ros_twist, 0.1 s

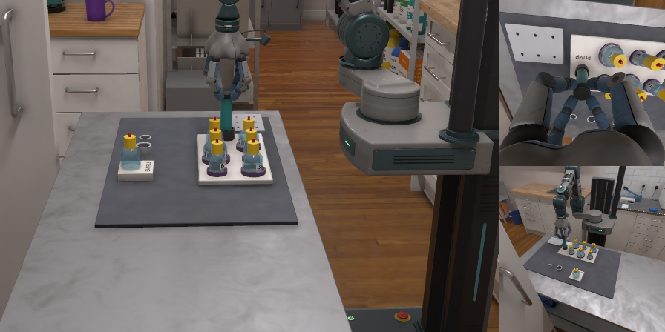R 446 -140 151, 1 0 -100, 65 76 1, 30, tips 0 -25 157, 25 0 157, 0 24 157, -24 0 157. Camera 539 1809 743, -7 -92 -38, -100 7 2

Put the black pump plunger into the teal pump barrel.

twist: {linear: {x: 0.000, y: 0.000, z: 0.000}, angular: {x: 0.00, y: 0.00, z: 0.00}}
gripper: {position: 0.047}
thumb: {thumb_x: 0.000, thumb_y: -0.027, thumb_z: -0.001}
index: {index_x: 0.024, index_y: 0.000, index_z: 0.001}
middle: {middle_x: 0.000, middle_y: 0.025, middle_z: 0.000}
ring: {ring_x: -0.029, ring_y: 0.000, ring_z: 0.001}
